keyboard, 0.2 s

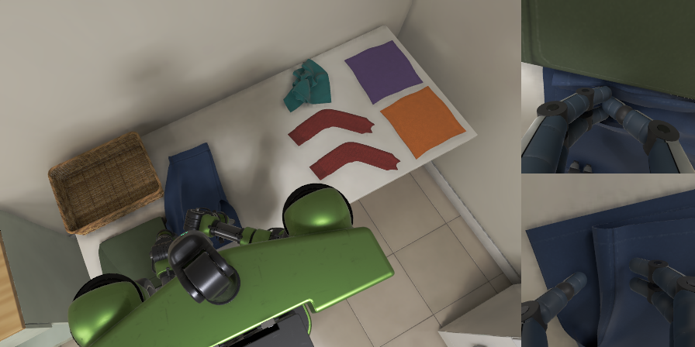R -216 1526 346, -2 100 0, -95 -2 -32, 45, tips 0 -32 145, 12 30 146, -12 30 146. L -388 1524 281, 14 99 6, -56 3 83, 0, tips 0 3 144, 12 -5 146, -12 -5 146. Base. Camera 1560, -3 93 36, 100 3 0

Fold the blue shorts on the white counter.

R> f5 L> f8 w1 thumb 0 -17 -9 index 0 12 -7 middle 0 12 -7
